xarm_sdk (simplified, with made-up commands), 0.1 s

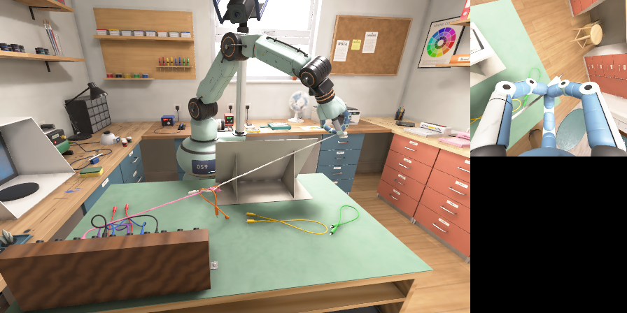R 444 501 1130, -6 56 -83, 81 51 28, 2, tips 0 -10 133, 5 3 130, -9 6 134. Base. Camera 1138 15 1339, -92 13 -38, 13 99 1
arm.set_servo_cartesian([443.9, 500.9, 1130.4, 161.0, -29.1, 131.5])
arm.set_gripper_position(9)
arm.move_thumb(0.0, -9.8, 133.4)
arm.move_index(4.9, 2.9, 130.0)
arm.move_middle(-9.0, 6.1, 133.8)
base.move(0.0, 0.0, 0.0)

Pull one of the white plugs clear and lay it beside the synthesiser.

arm.set_servo_cartesian([445.9, 522.2, 1129.4, 160.9, -29.1, 131.5])
arm.set_gripper_position(0)
arm.move_thumb(0.0, -4.6, 130.0)
arm.move_index(2.1, 1.0, 128.1)
arm.move_middle(-0.8, 1.1, 127.7)
base.move(0.0, 0.1, 0.0)
